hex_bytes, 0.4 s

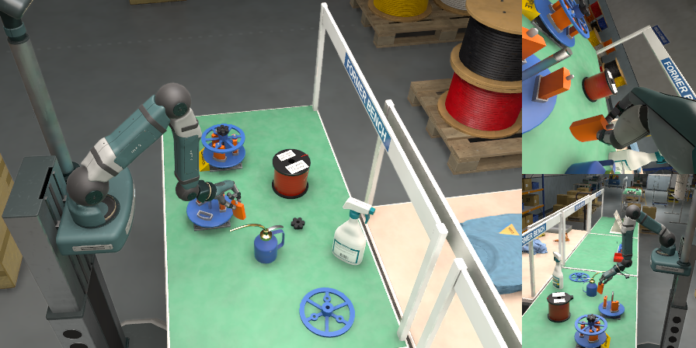R -89 1379 1268, 47 88 -6, 56 -24 79, 6, tips 15 32 124, 15 63 125, 7 45 63. Base. Camera 2420, 0 70 72, 100 0 0

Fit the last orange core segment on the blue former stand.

C686745E371A8975C2FFF800800800800800800800800800800800800
